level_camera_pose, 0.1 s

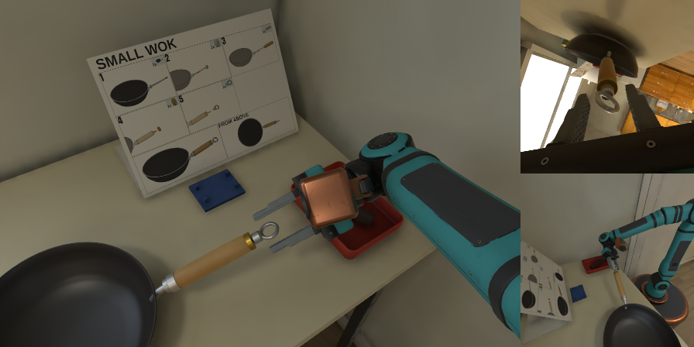R 28 511 344, -87 34 -36, 49 55 -68, 46. Camera 657, 2 74 67, 100 -3 0
R507628336413534464549555432046

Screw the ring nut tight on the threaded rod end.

R507628336413534464550559436045
